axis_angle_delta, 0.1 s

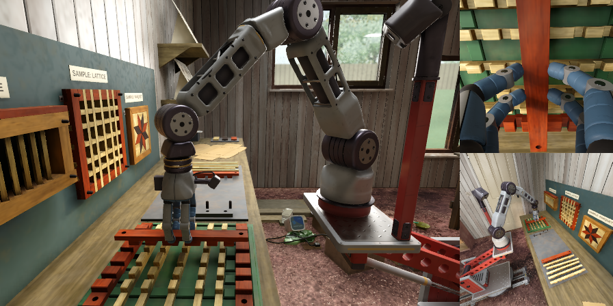R 773 267 934, 0 0 -100, 1 100 0, 26, tips 18 -21 146, 18 21 146, -18 21 146, -18 -21 146. Camera 657 808 1245, 1 -97 -23, -100 -1 0

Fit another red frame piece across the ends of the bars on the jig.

position: -0.1 5.8 0.0; rotation: 0.99 -0.05 0.15 0.3; gripper: 1.2; thumb: 0.0 0.7 -0.2; index: 0.0 -1.1 -0.4; middle: 0.0 -1.2 -0.4; ring: 0.0 1.3 -0.4
